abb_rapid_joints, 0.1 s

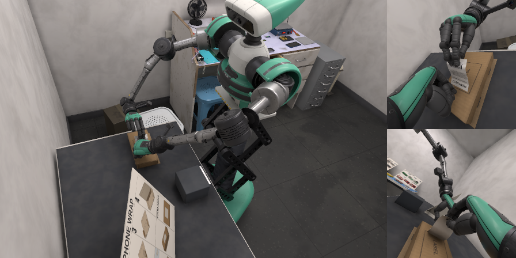R joints 74 28 -123 56 34 69 43, 488 -24 102, 2 82 -58, 3 58 82, 0, tips 15 42 123, 23 53 125, 6 53 124, -10 43 56, -22 42 51. L joints 94 30 -133 91 48 -6 63, 496 35 45, -4 -20 -98, -75 66 -11, 0, tips 21 -44 80, 17 -47 124, 6 -43 74, -10 -40 66, -22 -39 59. Torso joints 347. Base. Camera 676 828 995, -34 -64 -69, -91 40 9
T_ROB_R: MoveAbsJ [74.2,28.0,-123.5,56.5,34.1,69.2,42.6], vmax, fine, tool0;
T_ROB_R: g_MoveTo 0.0;
T_ROB_R: Set_thumb [14.5,42.0,123.4];
T_ROB_R: Set_index [23.4,53.1,124.8];
T_ROB_R: Set_middle [6.0,52.7,123.9];
T_ROB_R: Set_ring [-10.0,43.3,55.5];
T_ROB_R: Set_little [-21.9,41.7,50.6];
T_ROB_L: MoveAbsJ [94.3,30.2,-132.7,90.8,47.7,-6.4,62.9], vmax, fine, tool0;
T_ROB_L: g_MoveTo 0.0;
T_ROB_L: Set_thumb [21.2,-44.2,80.2];
T_ROB_L: Set_index [17.4,-46.8,124.1];
T_ROB_L: Set_middle [6.1,-43.5,74.3];
T_ROB_L: Set_ring [-9.9,-40.1,66.1];
T_ROB_L: Set_little [-22.3,-39.0,59.5];
Set_torso [347.3];
Set_base [0.0,0.0,0.0];

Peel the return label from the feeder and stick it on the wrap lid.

T_ROB_R: MoveAbsJ [73.9,27.7,-123.5,55.5,34.0,69.8,42.8], vmax, fine, tool0;
T_ROB_R: Set_thumb [15.2,51.9,119.7];
T_ROB_R: Set_index [22.3,48.0,122.9];
T_ROB_R: Set_middle [5.7,45.5,120.2];
T_ROB_R: Set_ring [-10.2,43.6,55.3];
T_ROB_R: Set_little [-21.5,41.7,50.6];
T_ROB_L: MoveAbsJ [93.8,29.7,-133.0,90.1,47.8,-6.2,62.9], vmax, fine, tool0;
T_ROB_L: Set_thumb [21.4,-43.8,80.7];
T_ROB_L: Set_index [16.4,-53.8,126.0];
T_ROB_L: Set_middle [5.7,-43.5,74.0];
T_ROB_L: Set_ring [-9.9,-40.1,66.7];
T_ROB_L: Set_little [-21.9,-39.1,60.2];
Set_base [-0.1,0.1,0.0];
